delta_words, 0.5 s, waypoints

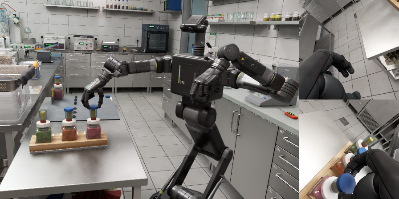R -253 384 1237, 0 100 0, -87 0 -49, 35, tips 15 20 124, 23 69 125, 6 70 124, -11 43 56, -22 42 51. L 223 282 1053, 0 100 -1, 88 0 48, 37, tips 15 -21 125, 24 -73 125, 7 -73 125, -10 -40 66, -21 -39 59. Base. Camera 585, 1 26 96, 100 -5 0

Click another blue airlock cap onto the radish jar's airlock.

R up 2 tipaway 0 close 15t502522495i499491498m500491498r500500500l500500500 L left 1 near 1 tipaway 0 open 1t500500500i500499500m500500499r500500500l501500500 B500501501
